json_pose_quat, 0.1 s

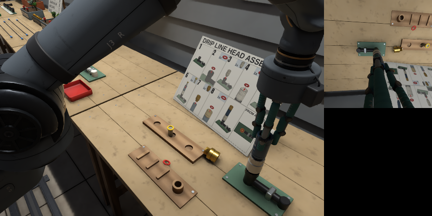R 498 -410 181, 0 0 -100, -49 87 0, 35. Base. Camera 45 -420 557, 67 46 -59, 55 -83 -2
{"arm": {"position": [0.498, -0.410, 0.181], "rotation": [0.000, -0.251, 0.968, 0.001], "gripper": 0.035}, "base": [0.000, 0.000, 0.000]}

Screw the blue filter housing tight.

{"arm": {"rotation": [-0.002, -0.022, 1.000, 0.005], "gripper": 0.030}}
